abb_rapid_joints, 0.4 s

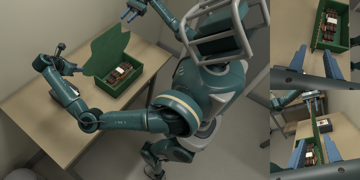R joints 58 27 -15 67 -74 94 -59, 571 -160 317, 3 96 -27, 100 -3 1, 36. L joints 68 33 -37 60 -84 101 -68, 578 212 232, -3 -70 -72, -100 3 1, 36. Torso joints 440. Base. Camera -5 572 973, 31 -48 -82, -80 -60 5
T_ROB_R: MoveAbsJ [58.2,26.5,-15.2,66.9,-74.3,94.2,-59.3], vmax, fine, tool0;
T_ROB_R: g_MoveTo 36.4;
T_ROB_L: MoveAbsJ [68.0,33.3,-36.7,59.7,-84.2,100.7,-68.4], vmax, fine, tool0;
T_ROB_L: g_MoveTo 36.4;
Set_torso [439.6];
Set_base [0.0,0.0,0.0];

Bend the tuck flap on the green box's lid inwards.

T_ROB_R: MoveAbsJ [56.9,25.0,-16.3,69.4,-75.3,91.5,-58.3], vmax, fine, tool0;
T_ROB_R: g_MoveTo 20.3;
T_ROB_L: MoveAbsJ [65.0,33.1,-37.0,63.5,-84.9,97.3,-66.7], vmax, fine, tool0;
T_ROB_L: g_MoveTo 20.4;
Set_base [0.1,0.0,0.0];
